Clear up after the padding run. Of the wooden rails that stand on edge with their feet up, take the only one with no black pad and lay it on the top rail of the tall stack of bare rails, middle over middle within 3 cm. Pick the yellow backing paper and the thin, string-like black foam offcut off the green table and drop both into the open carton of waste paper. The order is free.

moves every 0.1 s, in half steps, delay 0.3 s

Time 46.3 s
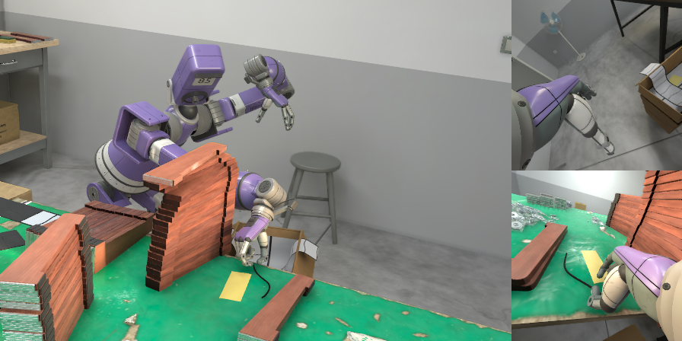C521 R512709616513592463427483433010t518529607i518565607m506543574r490540566e471681704 L529658797493600504406492533096t515512623i521394624m504394625r487393622e538639865

R501516502502500496500
R500512500502500496500
R500508500
hold
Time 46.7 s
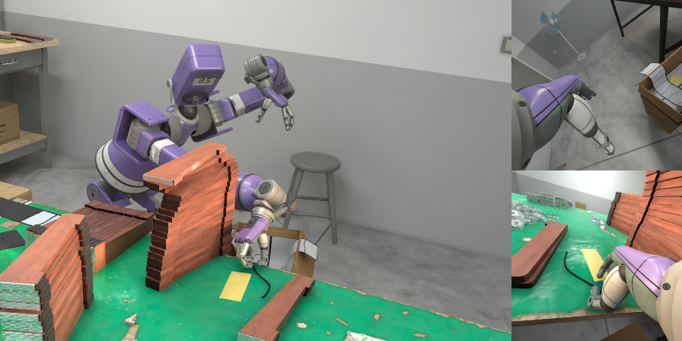C521 R512711616514592463427485433010t518529607i518565607m506543574r490540566e471682704 L529658797493600504406492533096t515512623i521394624m504394625r487393622e538639865

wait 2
R500504500
R500508500
R500512500
R500512500
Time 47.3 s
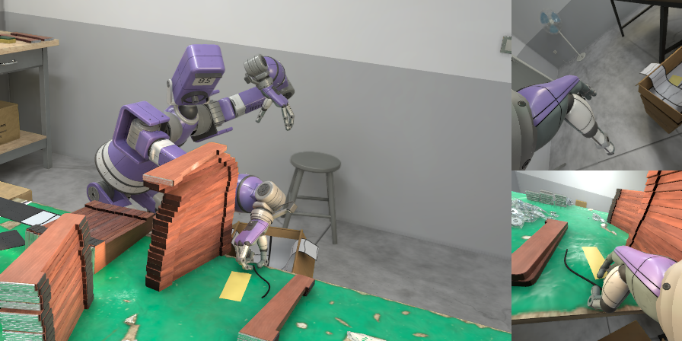C521 R512712616515592464427485433010t518529607i518565607m506543574r490540566e471683704 L529658797493600504406492533096t515512623i521394624m504394625r487393622e538639865

R500512500
R500500500
hold
Rt499499501
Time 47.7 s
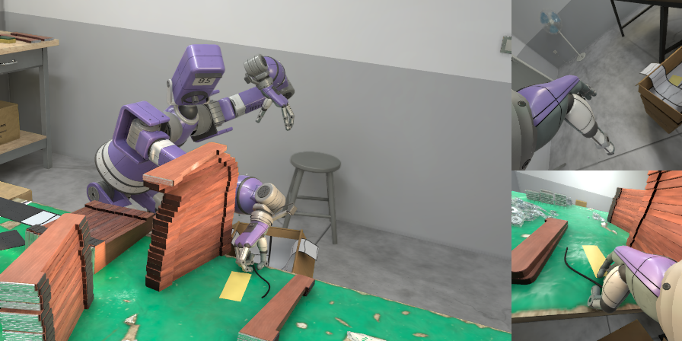C521 R513713616515592463427485433009t518530606i518565607m506543574r490540566e471683704 L529658797493600504406492533096t515512623i521394624m504394625r487393622e538639865

hold
hold
hold
R500502500
R500504500t500503500i500498500
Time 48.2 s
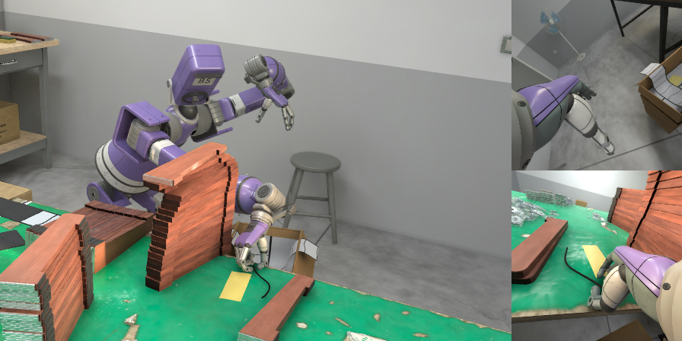C521 R513713616515592464427485433010t518530607i518565607m506543574r490540566e471683704 L529658797493600504406492533096t515512623i521394624m504394625r487393622e538639865

Rt500505500i500496501
Ri500495500
R500504500i500495500
Ri501495500
Rt499501500i500495500
Rt499502500i501495500
Rt499502501i500495500
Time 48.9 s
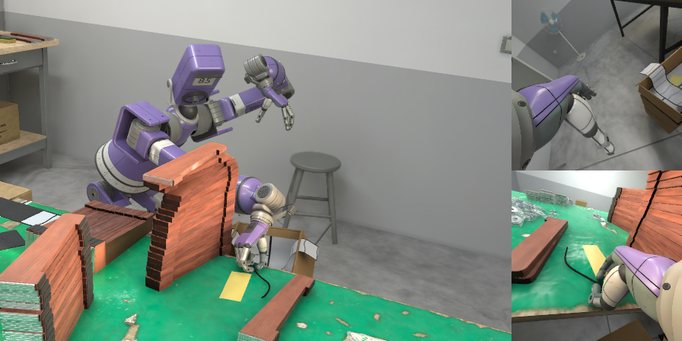C521 R513713616515592464427486433002t518534606i518559608m506543574r490540566e471683704 L529658797493600504406492533096t515512623i521394624m504394625r487393622e538639865

Rt499503501i500495500
Ri501495499
Rt500503500i501495498
Rt500504500i501495498
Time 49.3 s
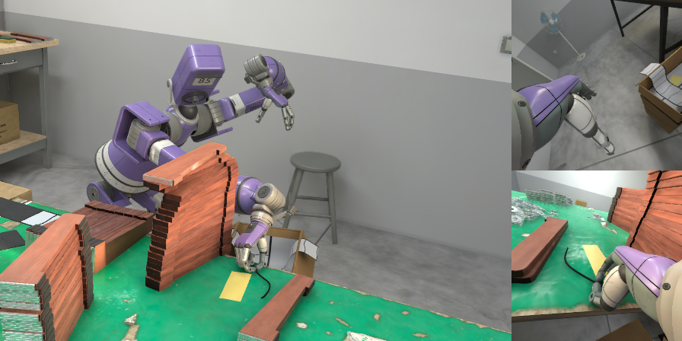C521 R513713616515592464427486433000t518537606i519553608m506543574r490540566e471683704 L529658797493600504406492533096t515512623i521394624m504394625r487393622e538639865

Rt499501499i500498498
Rt500503498i501496497m500500499r500500499
Rt500504497i501494496m500500497r500500497
hold
Rm500500497r500500497
Ri501495497m500500497r500500497
Rm500500497r500500497
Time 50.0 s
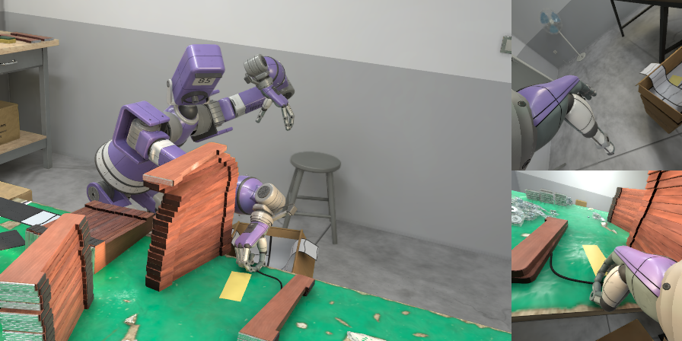C521 R513713616515592464427486433000t518537606i519552608m507543571r490540563e471683704 L529658797493600504406492533096t515512623i521394624m504394625r487393622e538639865

R500500500m500500497r500500497
R500492500m500500497r500501497
R500482500m500500497
R502472499m500501498
R502472499502498499500t500503499i501496498m500501500r500501500
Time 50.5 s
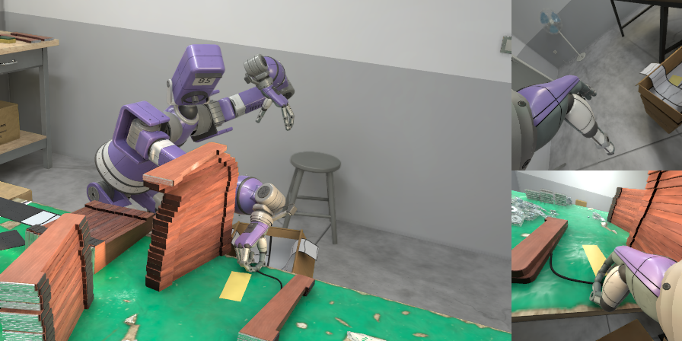C521 R512713616515592464427486433000t518537606i519552608m507543567r490541559e471683704 L529658797493600504406492533096t515512623i521394624m504394625r487393622e538639865

R499472498r500500501
R499474498m500500502r500500502
R500484500
hold
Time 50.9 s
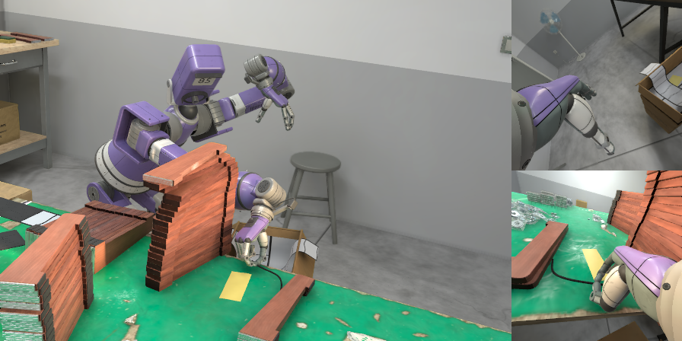C521 R513708616516592465428486432000t518537607i519551609m507544566r490542558e471681703 L529658797493600504406492533096t515512623i521394624m504394625r487393622e538639865

Rm500500501
R500500500
R501500502
R507500515497498500500
R514502533496496501500
R524504555495492504500
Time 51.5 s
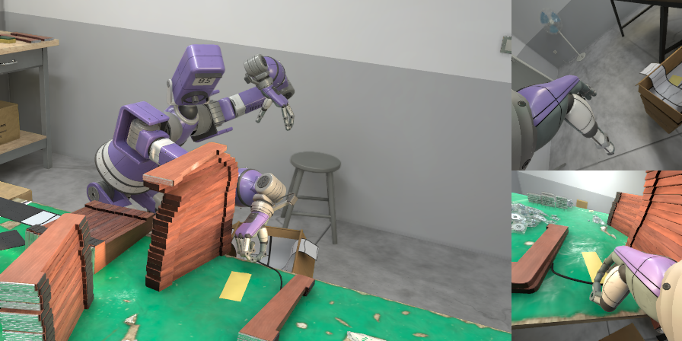C521 R513706616516592465428486432000t518537607i519551609m507544568r490541560e471680703 L529658797493600504406492533096t515512623i521394624m504394625r487393622e538639865

R531502573494488505500
R531502586493484503500
R524504594491482502500
R509502596489480499500
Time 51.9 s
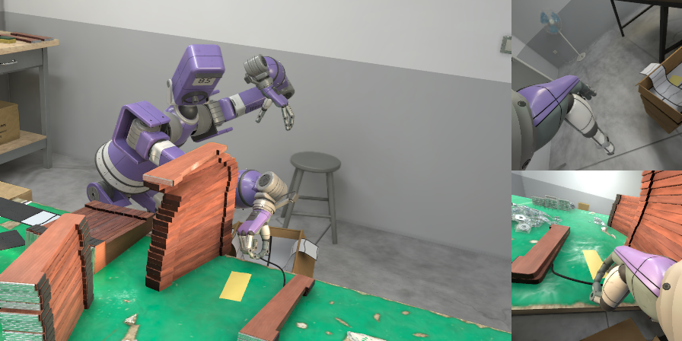C521 R516706624516591463431483430000t518537607i519551609m507544568r490541560e472691709 L529658797493600504406492533096t515512623i521394624m504394625r487393622e538639865

R494500600486478496500t500504498m500500499
R476500607485474491500i501495497r500500499
R464502604487472487500t500505498m500500498e428594538
R459516605487470487500m500500498r500501498e411590534
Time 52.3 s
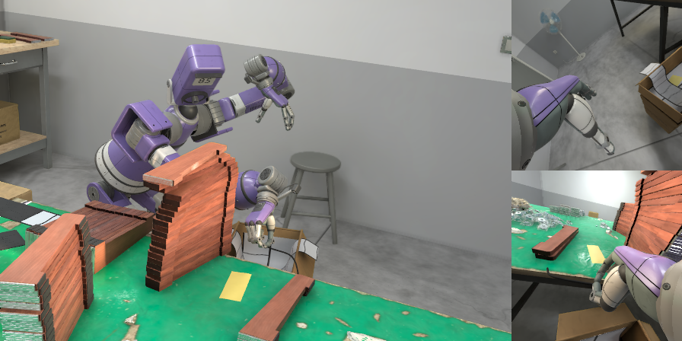C521 R520706643521588458441478423000t518537607i519551609m507544568r490541560e469709721 L529658797493600504406492533096t515512623i521394624m504394625r487393622e538639865

R461536598487472487500e406584543
R471566578490478490500m500500499e402572538
R479590553492486494500e393554507
R490604526497492497500e397530475
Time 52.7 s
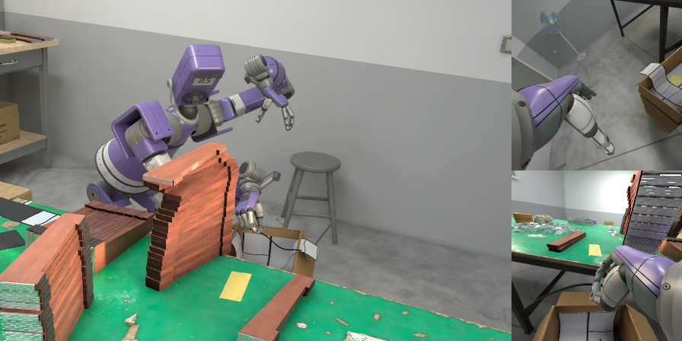C521 R514707664537581456455474415000t518537607i520551609m507544566r490542558e453728730 L529658797493600504406492533096t515512623i521394624m504394625r487393622e538639865

R496598508e423512472
R498580501t500504498i500496497e453508487
R499554498m500500501
R499528498t500503499i500497498m500500502r500499501
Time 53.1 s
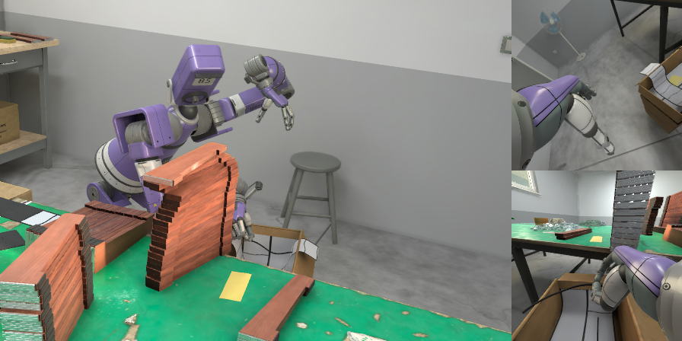C521 R511725674545578455462472412000t518537607i520551609m507544565r490542558e434735729 L529658797493600504406492533096t515512623i521394624m504394625r487393622e538639865

Rr500499502
hold
Rm500500501
hold
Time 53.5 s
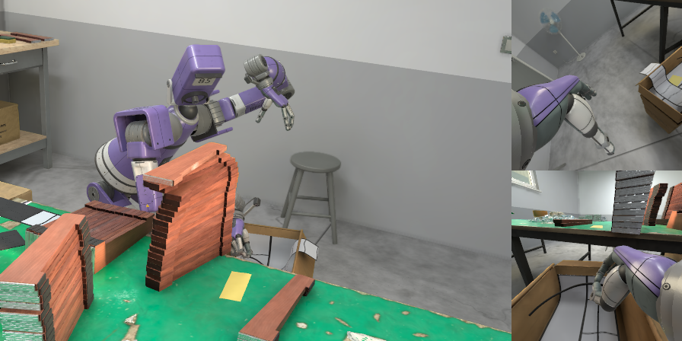C521 R510735674545578456462472412000t518537607i519552609m507544566r490542558e431736730 L529658797493600504406492533096t515512623i521394624m504394625r487393622e538639865

hold
Rt500502499i500498498m500500501r500500501
Rt500499499i500503499m500499504r500499503
Rt500496499i499508499m500500502r500499505
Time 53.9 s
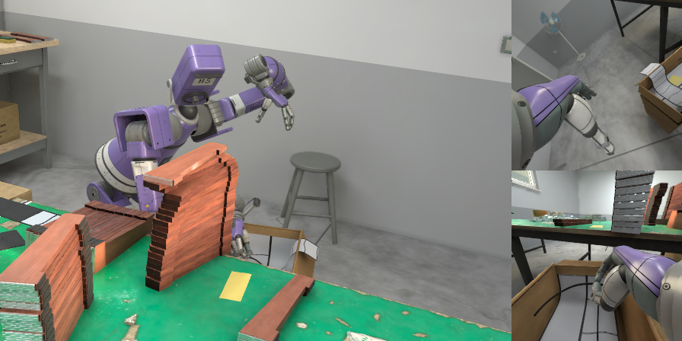C521 R510735674545578456462472412000t518537607i519552609m507544567r490541560e431736729 L529658797493600504406492533096t515512623i521394624m504394625r487393622e538639865

Rt500495500i499509500m500500502r500499505
Ri499507500m499500504
hold
Rm500500502
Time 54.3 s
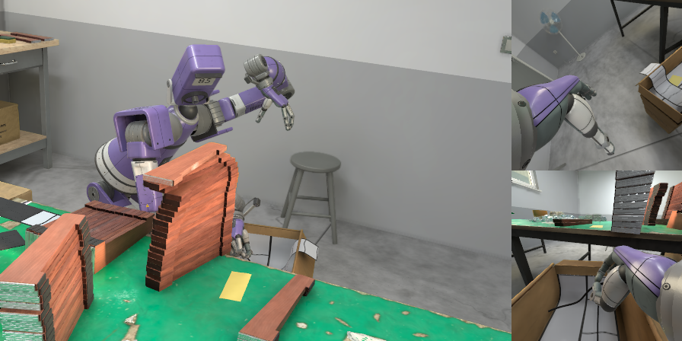C521 R510735674545578456462472412000t518535606i519557608m507544570r490540564e431736729 L529658797493600504406492533096t515512623i521394624m504394625r487393622e538639865

Rm500500501
hold
hold
hold
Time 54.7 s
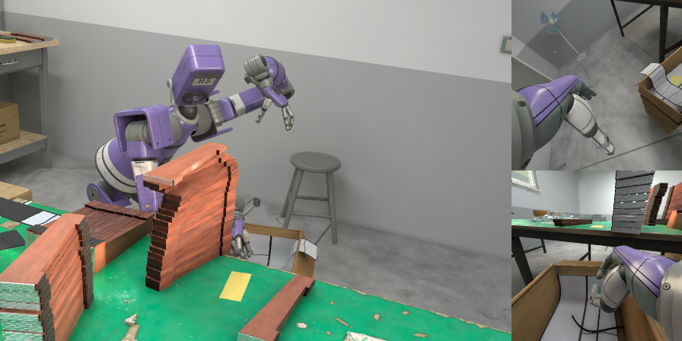C521 R510735674545578456462472412005t518532606i518562608m506543574r490540566e431736729 L529658797493600504406492533096t515512623i521394624m504394625r487393622e538639865

Rt500496505i498505507
Rt500483515i497519516
Rt501467518i497534516
Rt499465511i499535507
Rt498474502i500521500
Rt497487498i501510498
Rt498494498
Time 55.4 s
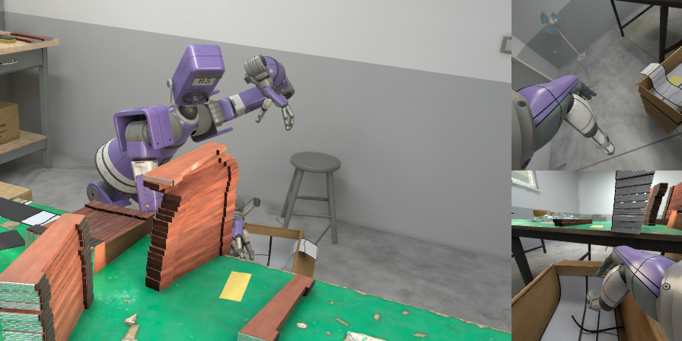C521 R510735674545578456462472412044t518508624i514590626m506543574r490540566e431736729 L529658797493600504406492533096t515512623i521394624m504394625r487393622e538639865

hold
hold
R507486497500500503500t500504501i500495501
R516466492499500508500t500510503i500494502m500500499
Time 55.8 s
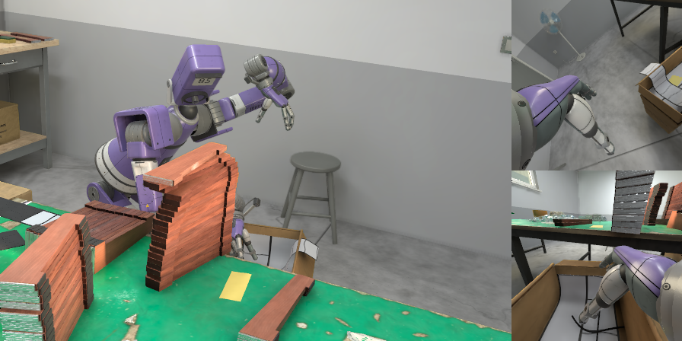C521 R510735674545578456462472412071t515489623i515606624m506543574r490540566e431736729 L529658797493600504406492533096t515512623i521394624m504394625r487393622e538639865

R529440484503502516500t500503501i500499500m500501500
R537420475503504523500i500499500m500501500
R539410463504504530500m500500501e597434452
R536414450503504536500t500499500e590422445
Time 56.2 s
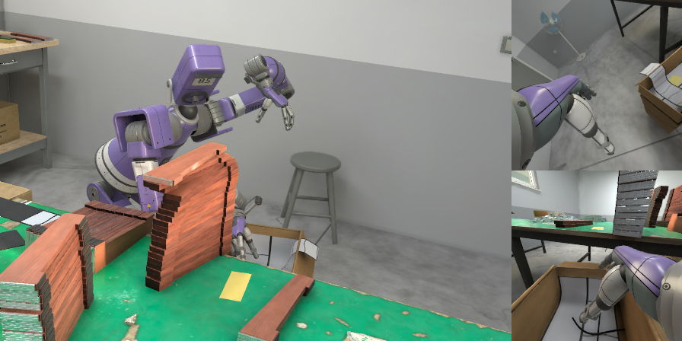C521 R512731673542579456463470412064t515494625i515601625m506543574r490540566e437734727 L529658797493600504406492533096t515512623i521394624m504394625r487393622e538639865

R525430436503504539500
R513454427503504539500
R500478418502502537500
R492492411500500538500
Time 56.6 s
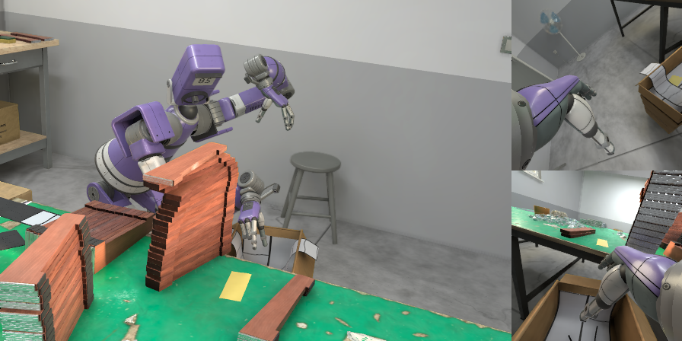C521 R519714664521588457467465412066t515492624i516601625m506544575r490540566e455719717 L529658797493600504406492533096t515512623i521394624m504394625r487393622e538639865

R484504407500500538500
R480508403502500537500
R476508406501500530500
R475504415499500521500
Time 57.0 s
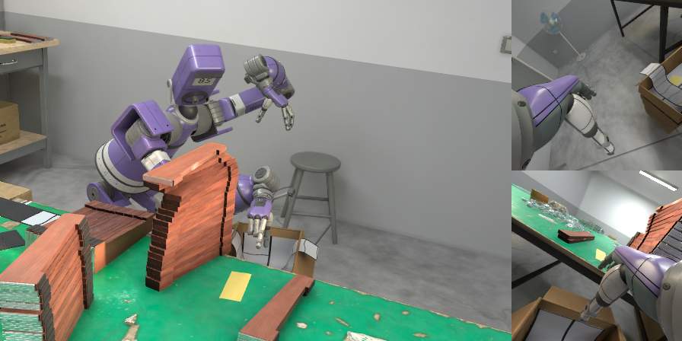C521 R518710647496591459477459412065t515492624i516601625m506544575r490540566e461707709 L529658797493600504406492533096t515512623i521394624m504394625r487393622e538639865

R476500432499500511500
R481498454
R488500476
hold
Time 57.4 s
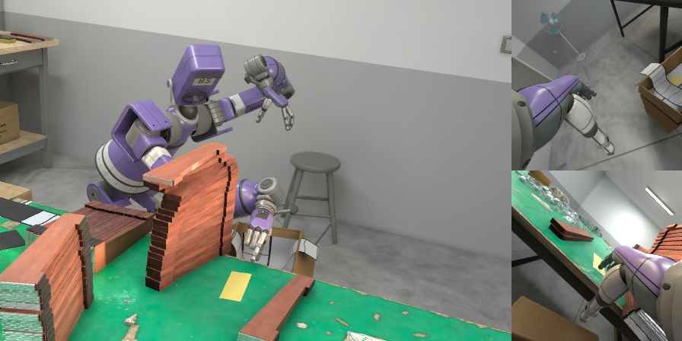C521 R512710629477589460484456412065t515492624i516601625m506544575r490540566e462699703 L529658797493600504406492533096t515512623i521394624m504394625r487393622e538639865

hold
hold
R497506493501504504500
R493512485502508509500
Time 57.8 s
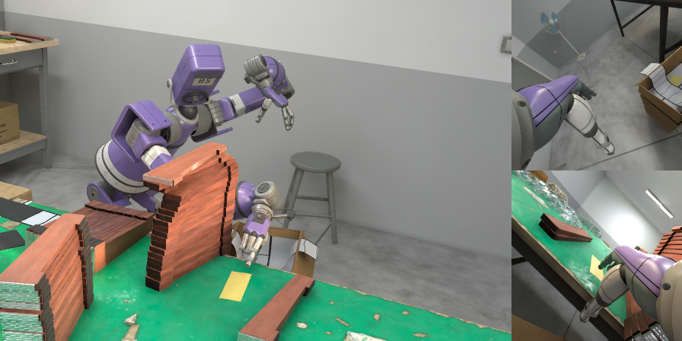C521 R510710625477589460485456412065t515492624i516601625m506544575r490540566e461698702 L529658797493600504406492533096t515512623i521394624m504394625r487393622e538639865

R491516479503510513500
R490518478503512513500
R490520482
R494520489501504504500
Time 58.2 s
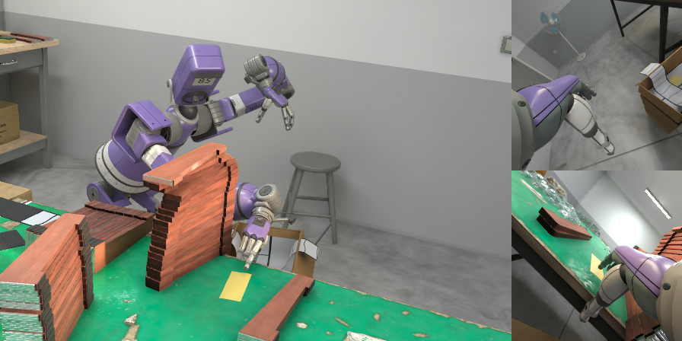C521 R508712622471588462483456412065t515492624i516601625m506544575r490540566e463695702 L529658797493600504406492533096t515512623i521394624m504394625r487393622e538639865

R499520498
R503516503
R507514512i500499501
R509510521
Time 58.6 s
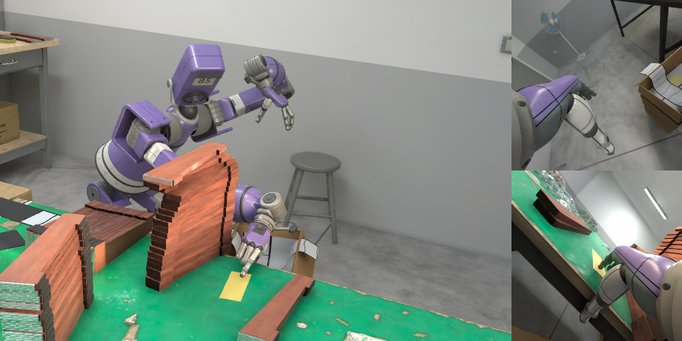C521 R507716620465587464481456412067t515491624i515602624m506544575r490540566e466691703 L529658797493600504406492533096t515512623i521394624m504394625r487393622e538639865

R513508528i501494502
R515506531i502492503
R515506531i502491503
R515506531i502490503
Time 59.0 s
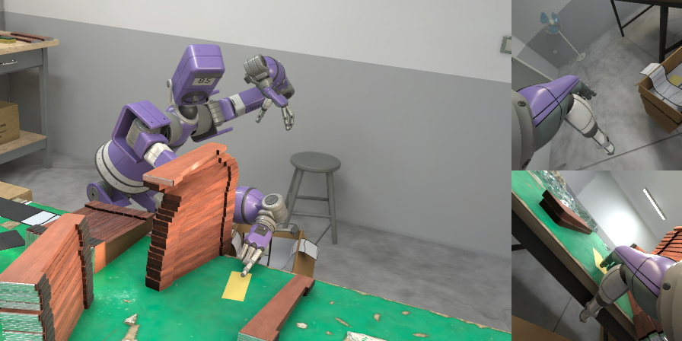C521 R509717623465586463481455412069t515492624i514607623m506544575r490540566e466693704 L529658797493600504406492533096t515512623i521394624m504394625r487393622e538639865

R514506533i502489504
R514506533i502488504
R514508533i501488504
R515508531i501487504
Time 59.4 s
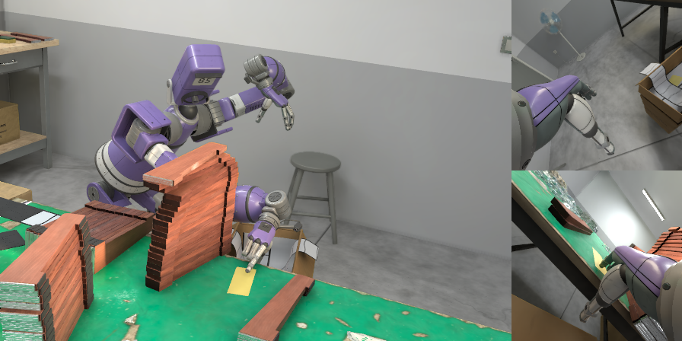C521 R511717629465586463481455413068t515492624i515605624m506544575r490540566e467695706 L529658797493600504406492533096t515512623i521394624m504394625r487393622e538639865

R515508531
R514508533i502487504
R512510531
R511510527
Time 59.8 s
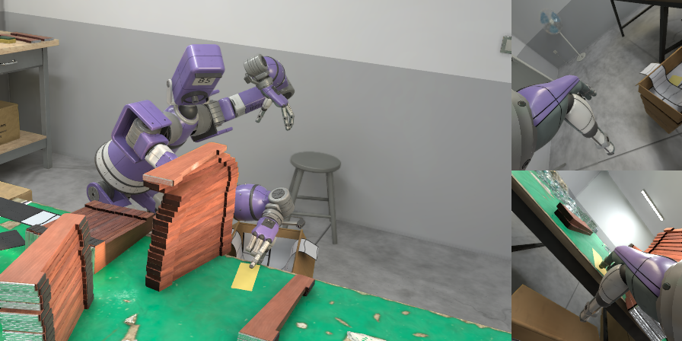C521 R514716635465586463481455413066t515492624i514603625m506544575r490540566e469697709 L529658797493600504406492533096t515512623i521394624m504394625r487393622e538639865

R510508522
R507504518i502488503e501498502
R505494509500500500500e499498496
R500486497494498502500e495498494
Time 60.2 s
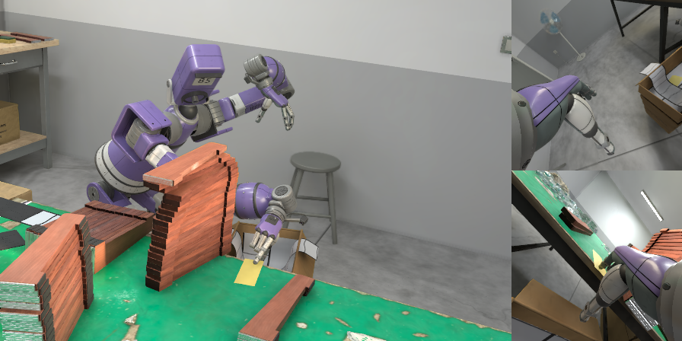C521 R517716640465586463481455413066t515492624i515602625m506544575r490540566e470698711 L529658797493600504406492533096t515512623i521394624m504394625r487393622e538639865

R496484483484496505500i501498501
R493484475475492510500i499508498
R490490469470492511500i499509498
R490492469469492510500i499508498
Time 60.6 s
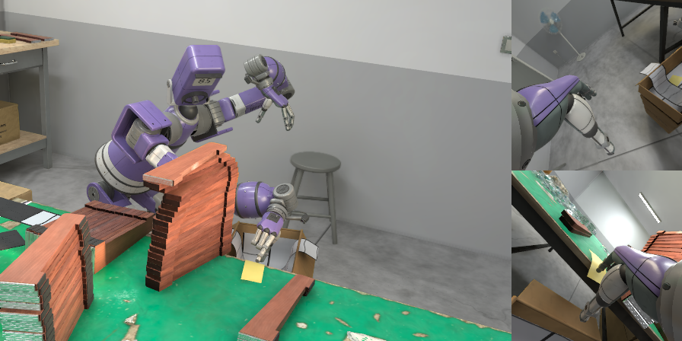C521 R517713640464583458483450415060t515492624i517591628m506544575r490540566e469697710 L529658797493600504406492533096t515512623i521394624m504394625r487393622e538639865

R493492475475494507500
R496496483482494507500
hold
hold
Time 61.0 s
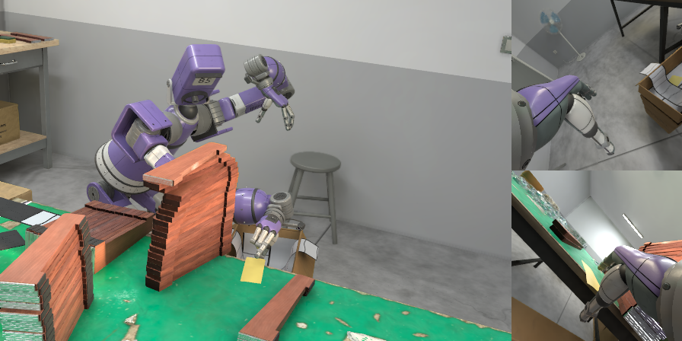C521 R515711634461570440492433426065t515492624i516600626m506544575r490540566e465701708 L529658797493600504406492533096t515512623i521394624m504394625r487393622e538639865

hold
Rt500502500i500499500
Rt500505500i500496500
hold
Rt500504500i500495500
Rt500504500i500495500
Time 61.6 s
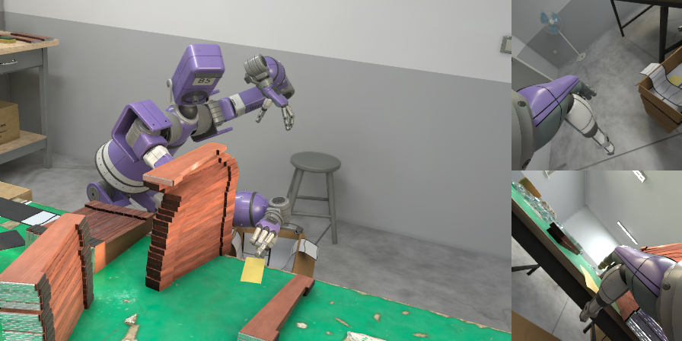C521 R515711632461567437494430429062t515495625i516599626m506544575r490540566e464701707 L529658797493600504406492533096t515512623i521394624m504394625r487393622e538639865

Rt500505500i500495500
Ri499496500
Rt499504500i499495500
Rt500504500i500495500
Rt500504500i500496500
Rt500504500i500496500
